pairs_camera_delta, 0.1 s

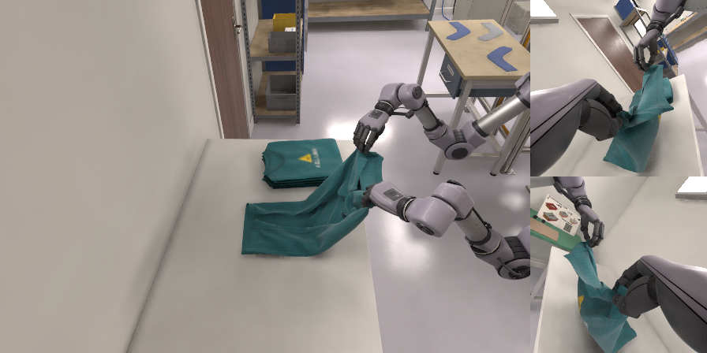R 351 -93 1201, -25 90 35, -61 14 -78, 0, tips 16 47 120, 22 63 126, 5 62 126, -12 56 122, -30 55 110. L 323 77 1015, -16 39 91, 45 85 -28, 0, tips 14 -49 119, 22 -61 126, 5 -61 126, -11 -54 122, -30 -55 109. Base. Camera 1868, -6 -74 -67

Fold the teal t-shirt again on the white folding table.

R: position x=+0 y=+0 z=+0 grip=-1 thumb thumb_x=+6 thumb_y=+30 thumb_z=-19 index index_x=-2 index_y=-27 index_z=-12 middle middle_x=+0 middle_y=-14 middle_z=-7 ring ring_x=+0 ring_y=-2 ring_z=+0 little little_x=+0 little_y=+0 little_z=+0 | L: position x=+0 y=+0 z=+0 thumb thumb_x=+8 thumb_y=-27 thumb_z=-19 index index_x=-2 index_y=+27 index_z=-12 middle middle_x=+0 middle_y=+15 middle_z=-7 ring ring_x=+0 ring_y=+0 ring_z=+0 little little_x=+0 little_y=+0 little_z=+0 | base forward=-2 left=+0 turn_left=+0.0
